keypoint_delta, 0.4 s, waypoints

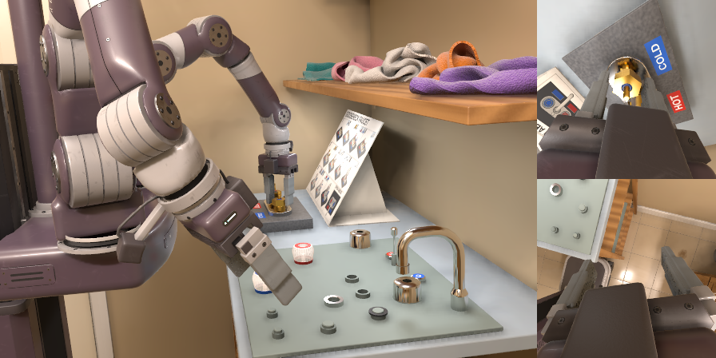R -21 237 578, 47 83 29, 53 -1 -85, 94. L 10 353 1378, 0 100 0, -84 0 54, 48. Base. Camera 423, -1 21 98, 100 6 0

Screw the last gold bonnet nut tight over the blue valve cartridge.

R500500499499501500500500501 L499499500493500448510500552 B500500500
